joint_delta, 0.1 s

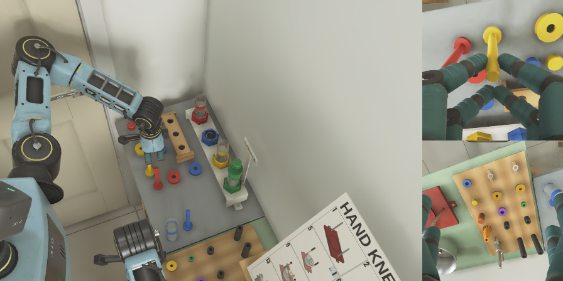R joints 92 13 -82 119 96 -97 17, 284 29 282, 0 0 -100, 0 100 0, 112, tips 19 -66 131, 19 66 131, -19 66 131, -19 -66 131. L joints 74 104 -100 125 -102 67 121, 303 426 112, 0 -1 -100, -14 99 -1, 7, tips 19 12 131, 19 -12 131, -19 -4 131, -19 8 131. Torso joints 742. Base. Camera 359 -248 1308, 9 51 -85, 100 -8 5

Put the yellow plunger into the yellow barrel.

R500500500501500500500500i500500500m500500500 L518515539515530549491493t500496499i500506498m500506497r500494498 B500500500
